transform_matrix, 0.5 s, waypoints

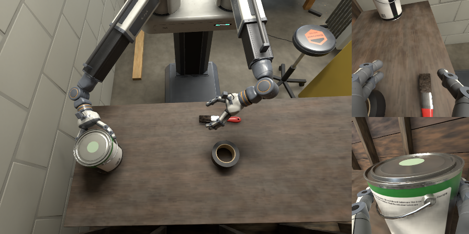R 721 -450 112, 90 42 -12, 41 -91 -8, 126, tips 0 -70 147, 12 83 142, -12 84 141. L 614 19 123, 7 -76 -65, -98 6 -17, 98, tips 0 58 146, 12 -57 146, -12 -57 147. Camera 975 -95 885, -42 -3 -91, 2 100 -5
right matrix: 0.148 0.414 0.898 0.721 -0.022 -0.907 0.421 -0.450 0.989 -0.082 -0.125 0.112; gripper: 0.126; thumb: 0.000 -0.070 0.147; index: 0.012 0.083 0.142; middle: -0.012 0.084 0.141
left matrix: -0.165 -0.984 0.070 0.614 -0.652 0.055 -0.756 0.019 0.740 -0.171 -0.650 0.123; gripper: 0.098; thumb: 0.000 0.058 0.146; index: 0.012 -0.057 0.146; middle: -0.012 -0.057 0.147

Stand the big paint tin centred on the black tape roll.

right matrix: 0.149 0.436 0.887 0.723 -0.018 -0.896 0.444 -0.347 0.989 -0.082 -0.126 0.112; gripper: 0.122; thumb: 0.000 -0.043 0.152; index: 0.012 0.049 0.152; middle: -0.012 0.049 0.152
left matrix: -0.060 -0.968 0.244 0.678 -0.313 -0.214 -0.925 -0.129 0.948 -0.131 -0.290 0.131; index: 0.012 -0.057 0.147
